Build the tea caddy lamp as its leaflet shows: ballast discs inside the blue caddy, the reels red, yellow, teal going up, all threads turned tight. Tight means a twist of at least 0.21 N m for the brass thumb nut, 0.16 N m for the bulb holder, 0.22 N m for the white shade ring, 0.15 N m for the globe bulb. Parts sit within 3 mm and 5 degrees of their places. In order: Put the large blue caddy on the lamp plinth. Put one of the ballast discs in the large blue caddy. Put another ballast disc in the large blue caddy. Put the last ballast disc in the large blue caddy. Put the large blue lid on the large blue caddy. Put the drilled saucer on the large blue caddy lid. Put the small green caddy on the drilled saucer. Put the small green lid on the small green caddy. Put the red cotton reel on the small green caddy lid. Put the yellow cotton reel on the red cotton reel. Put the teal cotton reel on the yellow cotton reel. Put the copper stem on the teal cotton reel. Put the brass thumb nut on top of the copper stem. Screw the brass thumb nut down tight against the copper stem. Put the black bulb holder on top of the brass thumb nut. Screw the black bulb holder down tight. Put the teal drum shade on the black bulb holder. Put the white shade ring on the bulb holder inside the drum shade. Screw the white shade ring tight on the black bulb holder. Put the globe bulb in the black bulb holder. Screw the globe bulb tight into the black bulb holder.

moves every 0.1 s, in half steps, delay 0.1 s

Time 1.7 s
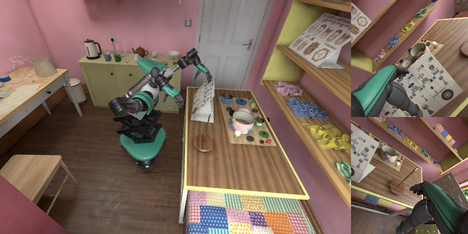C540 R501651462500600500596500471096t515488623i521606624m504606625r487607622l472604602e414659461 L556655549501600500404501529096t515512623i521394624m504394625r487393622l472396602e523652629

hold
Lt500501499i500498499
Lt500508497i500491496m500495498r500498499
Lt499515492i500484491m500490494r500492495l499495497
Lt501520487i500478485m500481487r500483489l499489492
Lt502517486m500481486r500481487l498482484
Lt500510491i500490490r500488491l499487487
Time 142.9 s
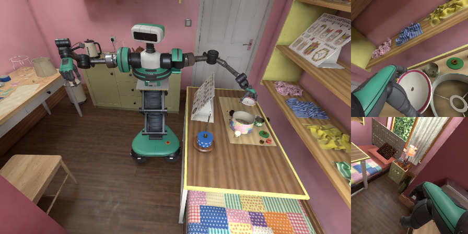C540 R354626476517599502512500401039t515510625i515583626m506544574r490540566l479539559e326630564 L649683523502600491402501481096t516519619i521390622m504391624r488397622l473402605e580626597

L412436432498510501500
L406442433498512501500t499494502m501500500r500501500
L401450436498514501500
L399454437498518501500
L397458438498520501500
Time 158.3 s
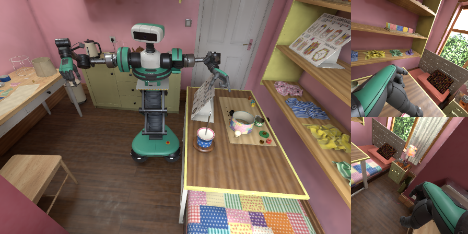C540 R354626476517599502512500401039t515510625i515583626m506544574r490540566l479539559e326630564 L567623463477562425407510536072t516512623i515394624m506456574r490460567l478461561e582624585

B509503481
B519505463
B528506448
B531507440
B530507441
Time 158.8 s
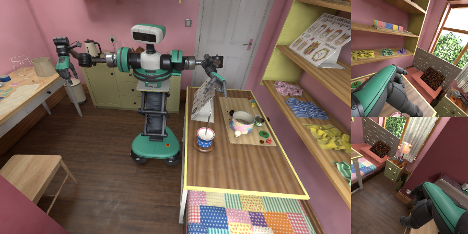C540 R345626480517599500501499400039t515510625i515583626m506544574r490540566l479539559e327630569 L555623444469562428412510546072t515512623i515394624m506456574r490460566l479461560e584624567

B524507451
B516504469
hold
hold
hold
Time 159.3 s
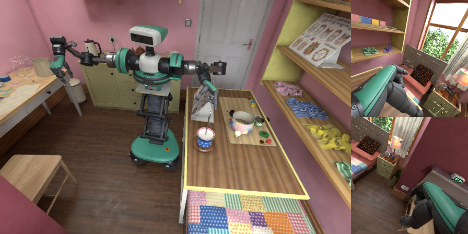C540 R336626484517599498490500401039t515510625i515583626m506544574r490540566l479539559e328630576 L540623424461563432418510556072t515512623i515394624m506456574r490460566l479461560e583624539

hold
hold
hold
hold
hold
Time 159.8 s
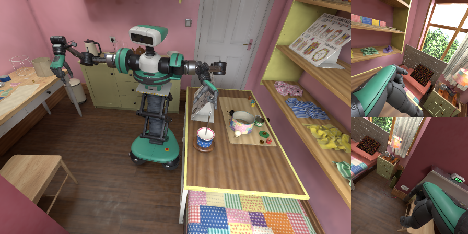C540 R336626484517599498490500401039t515510625i515583626m506544574r490540566l479539559e328630576 L540623424461563432418510556072t515512623i515394624m506456574r490460566l479461560e583624539

hold
hold
hold
hold
hold
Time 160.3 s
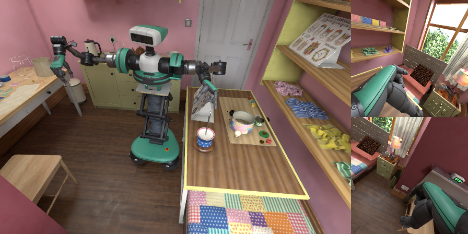C540 R336626484517599498490500401039t515510625i515583626m506544574r490540566l479539559e328630576 L540623424461562432418510556072t515512623i515394624m506456574r490460566l479461560e583624539

hold
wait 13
L511504496501498502500
L538514490504492503500
L577530483507482505500
L618546478511474508500e502506512
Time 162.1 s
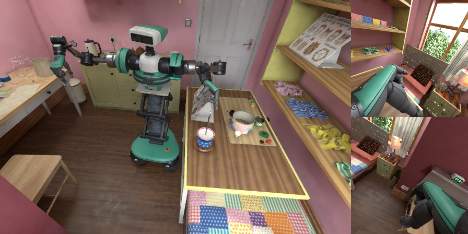C540 R336626484517599498490500401039t515510625i515583626m506544574r490540566l479539559e328630576 L543624423462563432417508555072t515512623i515394624m506456574r490460566l479461560e583624540

L658566479512464509500e502512517
L694584491515456510500e504516523
L725608515519450510500e503514526
L747624547522444511500e503516530
L758640584524440510500e501516536
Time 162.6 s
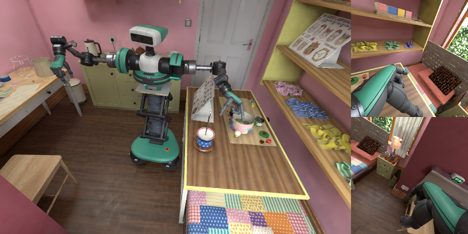C540 R336626484517599498490500401039t515510625i515583626m506544574r490540566l479539559e328630576 L584642421478569431404496527072t515512623i515394624m506456574r490460566l479461560e583627544

L759648622524438507500e501520531
L747652658527438503500e500524534
L722648688528440501500e499526532
L690634704527446499500e499524532
L657618710526450497500e499520530
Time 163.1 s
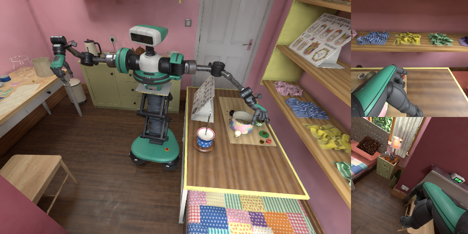C540 R336626484517599498490499401039t515510625i515583626m506544574r490540566l479539559e328630576 L646679452505582443404489476072t515512623i515394624m506456574r490460566l479461560e583632552

L622594697524458498500e497520524
Re501500502 L590574672521464497500e496518518
L561554635517474498500e495516516
L536530590512482498500
L518518549
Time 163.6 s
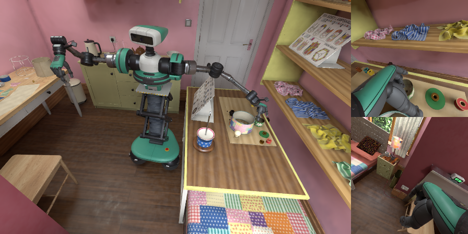C540 R336625484517599498490499401039t515510625i515583626m506544574r490540566l479539559e328630576 L675702498522590463417497444072t515512623i515394624m506456574r490460566l479461560e582637558

hold
hold
L499498498
hold
hold
